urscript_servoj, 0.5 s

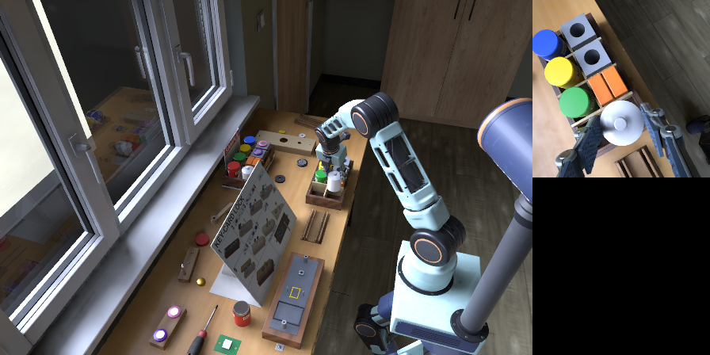R joints 26 38 -23 101 -7 34 67, 367 -436 158, -9 -33 -94, -96 26 0, 54. Torso joints 355. Base. Camera 209 788 1214, 26 -71 -66, -95 -31 -3
servoj([0.4550, 0.6583, -0.4007, 1.7688, -0.1207, 0.5930, 1.1741])
rq_move(156)
set_torso([0.355])
set_base([0.000, 0.000, 0.0000])

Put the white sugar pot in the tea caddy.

servoj([0.4808, 0.7613, -0.3794, 1.7642, -0.0934, 0.5044, 1.1723])
rq_move(163)
